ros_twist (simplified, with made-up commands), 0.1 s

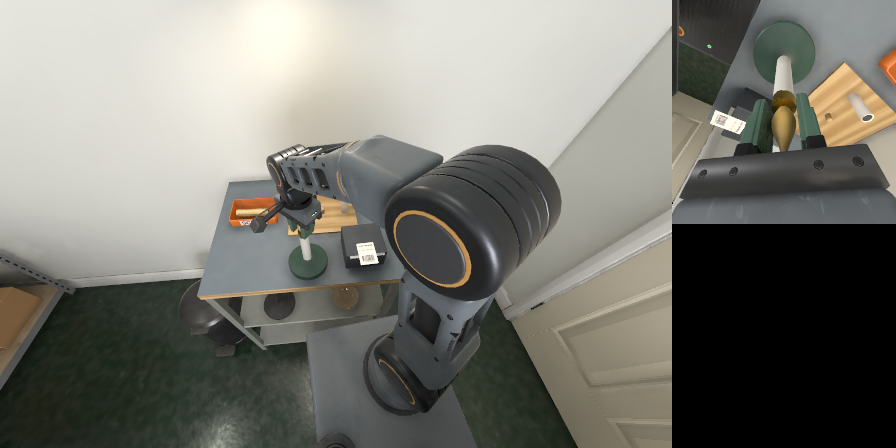R 390 166 178, 0 0 -100, 75 66 0, 28. Base. Camera 14 152 652, 61 -12 -78, -19 -98 0

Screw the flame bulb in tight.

twist: {linear: {x: 0.000, y: 0.000, z: 0.000}, angular: {x: -0.03, y: -0.01, z: 2.01}}
gripper: {position: 0.028}
cmd_vel: {linear: {x: 0.000, y: 0.000}, angular: {z: 0.00}}
